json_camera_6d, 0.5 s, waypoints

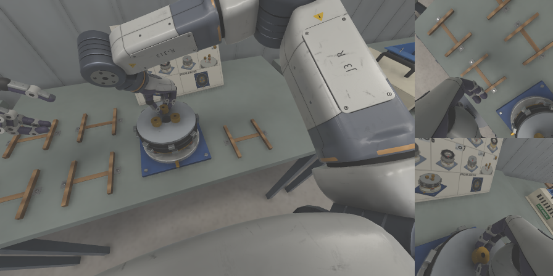R -140 -98 496, 0 60 80, 59 -65 48, 19, tips 11 28 124, 24 61 125, 6 63 125, -10 43 56, -22 42 51. L -334 -52 320, 73 21 65, 62 -62 -49, 70, tips 15 -4 124, 24 -89 125, 6 -89 125, -10 -40 66, -21 -39 60. Base. Head -17 53. Camera 476, 0 -61 -80
{"right": {"position": [-0.140, -0.098, 0.496], "rotation": [-0.806, -0.474, 0.354, 0.591, -0.647, 0.482], "gripper": 0.019, "thumb": [0.011, 0.028, 0.124], "index": [0.024, 0.061, 0.125], "middle": [0.006, 0.063, 0.125], "ring": [-0.010, 0.043, 0.056], "little": [-0.022, 0.042, 0.051]}, "left": {"position": [-0.334, -0.052, 0.320], "rotation": [-0.293, -0.759, 0.582, 0.616, -0.615, -0.492], "gripper": 0.070, "thumb": [0.015, -0.004, 0.124], "index": [0.024, -0.089, 0.125], "middle": [0.006, -0.089, 0.125], "ring": [-0.010, -0.040, 0.066], "little": [-0.021, -0.039, 0.060]}, "base": [0.000, 0.000, 0.000], "head": [-0.303, 0.920]}

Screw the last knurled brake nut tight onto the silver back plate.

{"right": {"position": [-0.139, -0.097, 0.496], "rotation": [-0.737, -0.538, 0.409, 0.676, -0.589, 0.444], "gripper": 0.004, "thumb": [0.024, 0.058, 0.112], "index": [0.021, 0.046, 0.120], "middle": [0.005, 0.049, 0.119], "ring": [-0.010, 0.043, 0.056], "little": [-0.021, 0.041, 0.051]}, "left": {"position": [-0.334, -0.052, 0.319], "rotation": [-0.293, -0.759, 0.581, 0.616, -0.615, -0.492], "gripper": 0.069, "thumb": [0.015, -0.004, 0.124], "index": [0.023, -0.089, 0.125], "middle": [0.006, -0.089, 0.125], "ring": [-0.010, -0.040, 0.066], "little": [-0.021, -0.039, 0.060]}, "base": [0.000, 0.000, 0.000], "head": [-0.303, 0.920]}
